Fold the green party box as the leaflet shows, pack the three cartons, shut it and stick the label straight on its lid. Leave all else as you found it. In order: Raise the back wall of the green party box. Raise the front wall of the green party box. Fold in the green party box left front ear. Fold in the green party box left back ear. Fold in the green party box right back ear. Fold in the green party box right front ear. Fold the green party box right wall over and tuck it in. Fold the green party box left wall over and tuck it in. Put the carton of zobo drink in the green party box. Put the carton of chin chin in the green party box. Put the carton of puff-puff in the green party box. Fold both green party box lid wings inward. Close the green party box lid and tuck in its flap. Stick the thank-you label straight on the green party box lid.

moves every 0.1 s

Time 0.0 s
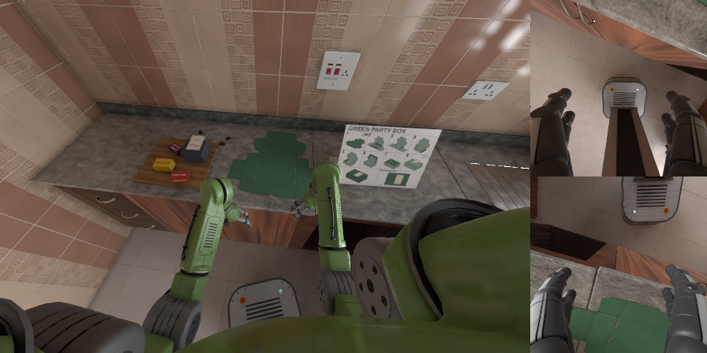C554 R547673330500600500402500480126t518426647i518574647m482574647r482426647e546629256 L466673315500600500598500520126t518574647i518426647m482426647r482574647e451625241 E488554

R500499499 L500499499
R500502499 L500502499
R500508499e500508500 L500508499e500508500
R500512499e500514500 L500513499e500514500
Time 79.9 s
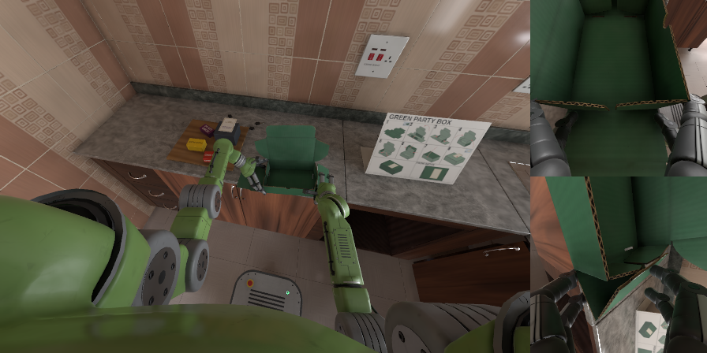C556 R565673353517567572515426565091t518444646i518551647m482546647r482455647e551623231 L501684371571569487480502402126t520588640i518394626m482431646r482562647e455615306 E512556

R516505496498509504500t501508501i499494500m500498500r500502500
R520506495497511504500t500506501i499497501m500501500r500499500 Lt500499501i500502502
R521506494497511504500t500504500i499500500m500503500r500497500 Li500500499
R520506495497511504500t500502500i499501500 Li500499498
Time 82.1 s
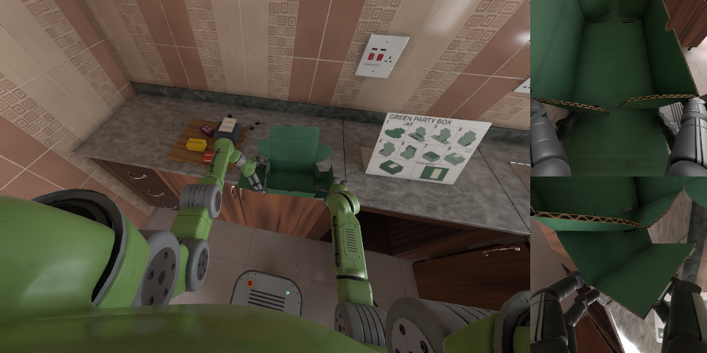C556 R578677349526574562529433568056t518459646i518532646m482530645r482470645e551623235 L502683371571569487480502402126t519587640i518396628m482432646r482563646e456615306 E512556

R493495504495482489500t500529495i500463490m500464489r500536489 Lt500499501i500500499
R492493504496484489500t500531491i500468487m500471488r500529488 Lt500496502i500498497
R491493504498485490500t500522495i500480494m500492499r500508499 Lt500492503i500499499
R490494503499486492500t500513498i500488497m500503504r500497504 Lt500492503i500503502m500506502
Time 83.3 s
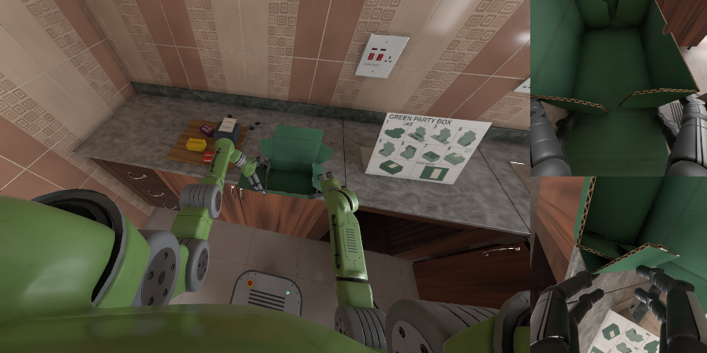C556 R568670353516571569470437571054t518465647i518535647m482532647r482468647e551622234 L502684370570570486479502402126t518588639i518396628m482431646r482563647e456615306 E512556

Rt500487499i500516498 Li500499499
Ri500511499r500495500
Rt500500501 L500500500500500500500
Rt500503501i500501500 Lt500497501i500501500
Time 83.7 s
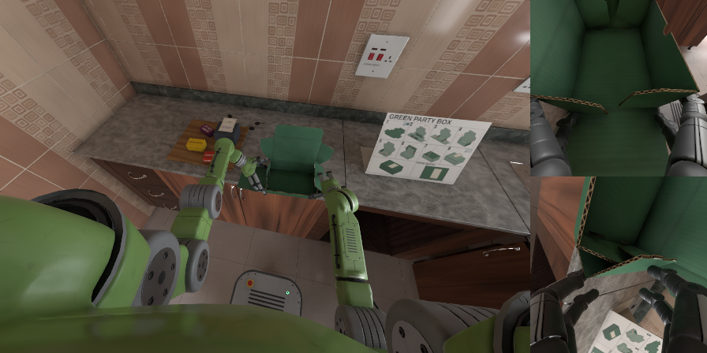C556 R568670353515571569471436572076t518456646i518548646m482538647r482462647e551622233 L502683371570570487480502402126t519588640i518395627m482433647r482563647e456615306 E512556

Rt500505501i500498500 Lt501495501i500500499m500504501
Rt500505500i500496500 Lt501494502i500501500m500499500r500498500
Rt500505500i500494501 Lt501492503i500501501
Ri500494501 Lt501491504
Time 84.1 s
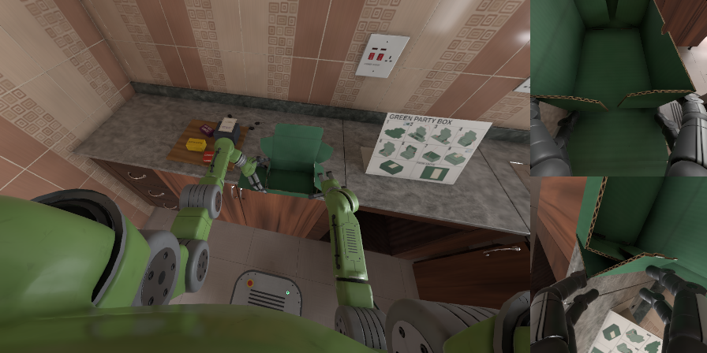C556 R568670353515571569471436571069t518459647i518545646m482539646r482462647e551622233 L502683370571570487479502402126t520582641i518396627m482433647r482562646e456615306 E512556

Rt500504500i500493501 Lt500489505i500503503
Ri500494500
Rt500503499i500494500 Lt499507497i500501501
Lt499510496i500502502r500498500
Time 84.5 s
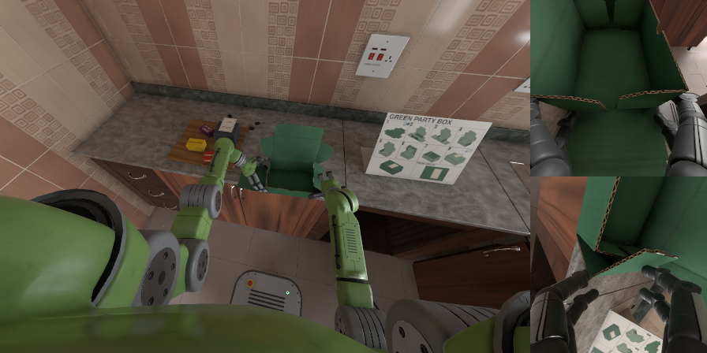C556 R568670353515571569471436571062t518461647i518539647m482539646r482462647e551622233 L502683370571569486479502402126t520580643i518396627m482433647r482562646e456614306 E512556

L500504496499501500500t499510496i500503503r500497500
R499500498 L500509492498502500500i500505505r500495500
L500510491e501505501
L500510492498502501500t501500500i500507506m500503501r500497500e501505501
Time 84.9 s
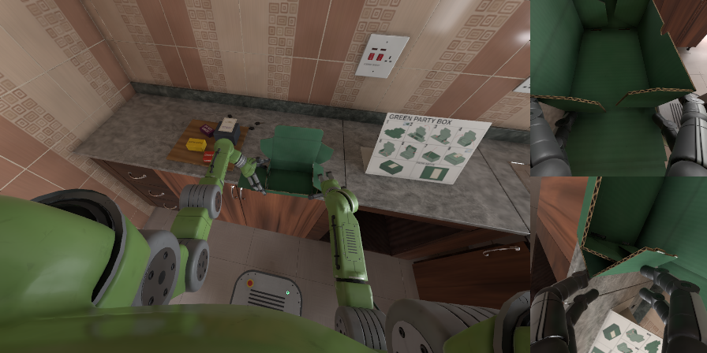C556 R568670353516570569471436571060t518462646i518538647m482539646r482462647e551622233 L502683370571569486479502402126t519587640i518395627m482429646r482559646e455615306 E512556

Le501503502
Rt501501500
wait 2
R499500500i500500499
Rt500500501
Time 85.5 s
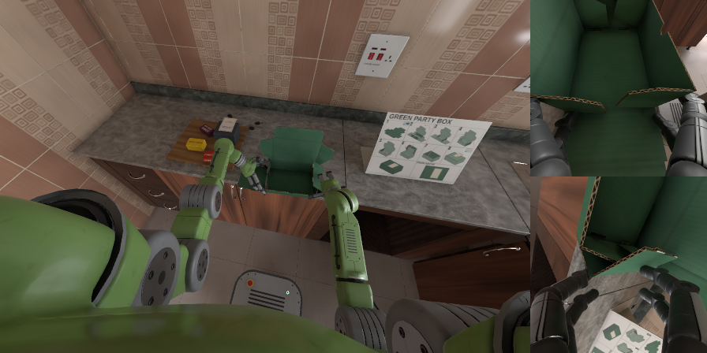C556 R568670353515570569471436571060t519462646i518538646m482539646r482462647e551622233 L502683370571569486478502402126t520587640i518397628m482429646r482559646e455615306 E512556

Ri500501500
R499500500
Rt499501500
Ri500501500
R498500501500498498500
R494498504499494495500
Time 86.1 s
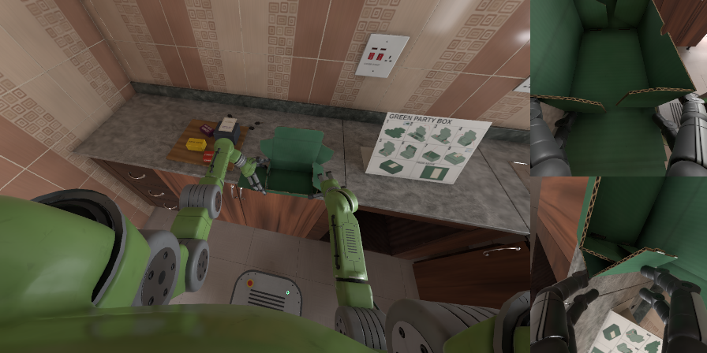C556 R568670353515570569470437571061t518461647i518539646m482539646r482462647e551622233 L502683370571569486478502402126t520587640i518397628m482429646r482559646e455615306 E512556

R490496507498491493500
R489496508499492495500
R490498508500495498500t500501499
R491500508500498501500
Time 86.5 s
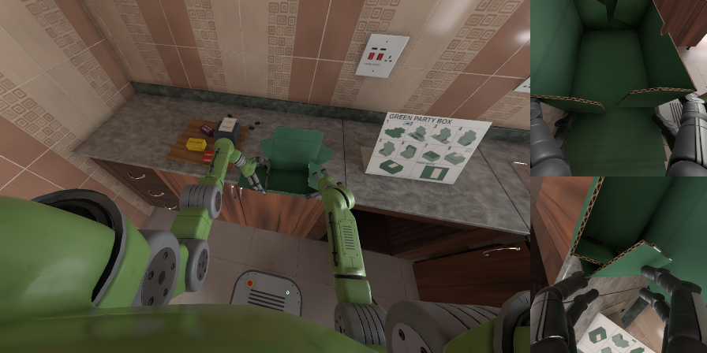C556 R564669356513570570458440568062t518461647i518539646m482539646r482462647e551622236 L502683370571569486478502402126t520587640i518397628m482429646r482559646e455615306 E512556

R492501508500499501500
R492502507500499500500i500501501
R493503506
hold
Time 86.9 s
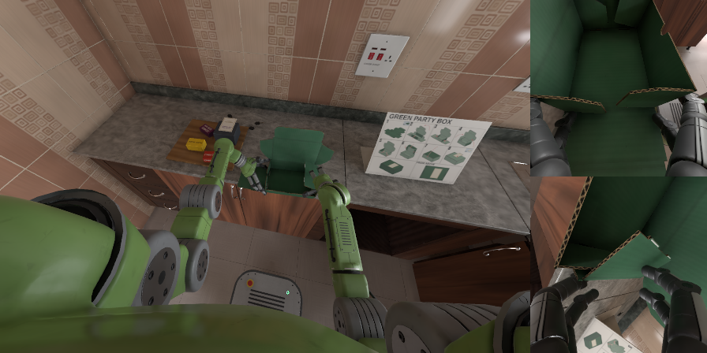C556 R561669359512571570457440568064t518460646i518540647m482539646r482462647e551623238 L501683370571569486478502402126t520587640i518397628m482429646r482559646e455615306 E512556

Rt501502500i500499500
Rt501502501
hold
Rt501503501
hold
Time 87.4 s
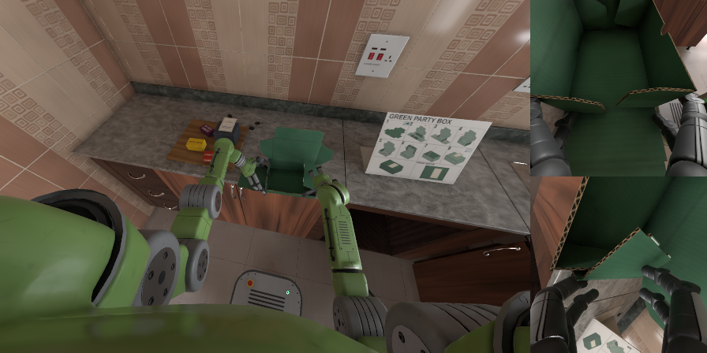C556 R561669359512571570457440568063t519460647i518540647m482539646r482462647e551623239 L501683370571569486478502402126t520587640i518397628m482429646r482559646e455615306 E512556

Rt500503500 Lt498495503i500508507
Lt498487506i500511509
Rt500503499 Lt499488506
Ri500499499 Lt500487506
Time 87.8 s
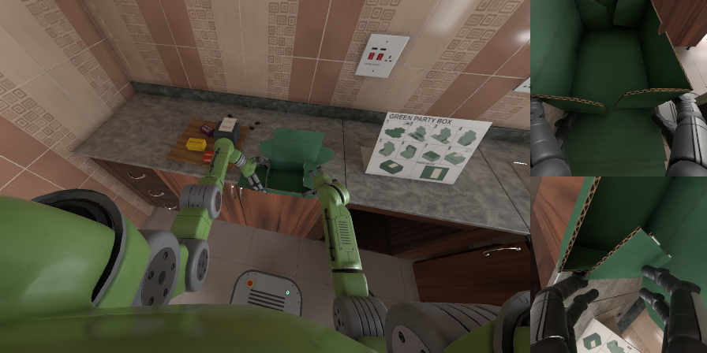C556 R561669359512571570457440568063t519461647i518540647m482539646r482462647e551623238 L502683370571569486478502402126t518578645i518398630m482429646r482559646e455615306 E512556

Ri500498499 Lt500488505i500510508
R500501500
Ri500499500
hold
